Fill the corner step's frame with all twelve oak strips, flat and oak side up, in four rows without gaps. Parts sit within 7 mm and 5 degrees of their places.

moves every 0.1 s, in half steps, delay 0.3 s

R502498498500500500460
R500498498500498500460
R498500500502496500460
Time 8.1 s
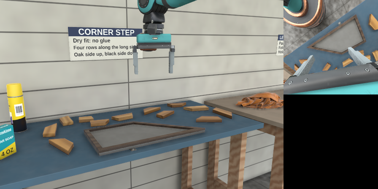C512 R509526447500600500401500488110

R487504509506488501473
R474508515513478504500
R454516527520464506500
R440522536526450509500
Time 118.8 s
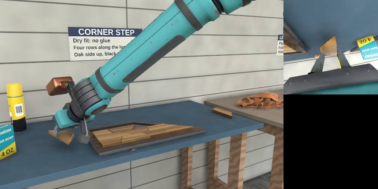C512 R432571430444563554431500428042

R552496525493488497500
R554494526493492497500
R558496528495494495500
R563498531495496495500
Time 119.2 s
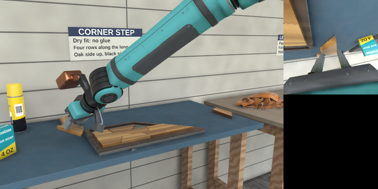C512 R440568434441566546438498422042

R565496532495496497500
R567496532493496497500
R568496534496496499500
R569498532496494499500
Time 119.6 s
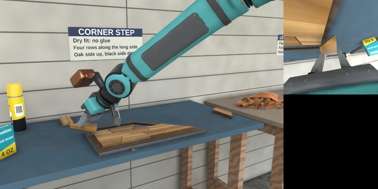C512 R450568440440569540442497419042

R567498532498492500500
R567498532498488502500
R563496531499484504500
R558498528499476506500
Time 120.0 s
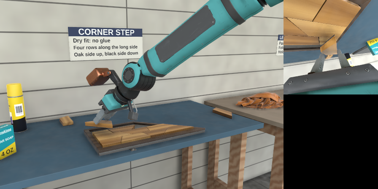C512 R461568445440571537443495418042

R552498525501470506500
R554496524502458510500
R558496528502446512500
R565496530500436512500
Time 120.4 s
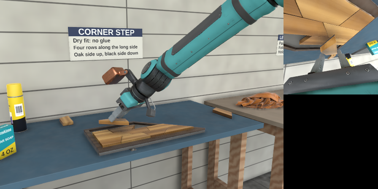C512 R474568452435570529453492412042

R567496530498432511500
R566500528495430507500
R564504526495428505500
R555510522496434501500
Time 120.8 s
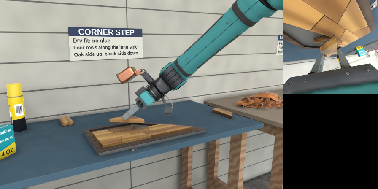C512 R483568457426566511478491403042

R544514518498444498500
R528514509498460498500
R517514503498476498500
R508512500
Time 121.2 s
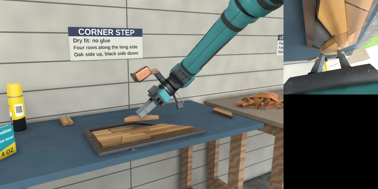C512 R496568463426562472527489404042

R504506499
hold
hold
hold
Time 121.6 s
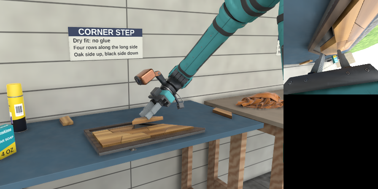C512 R500571464433562459544488411042

R502500500
R502504500
R500506500502498502500
R500506498
R500506498
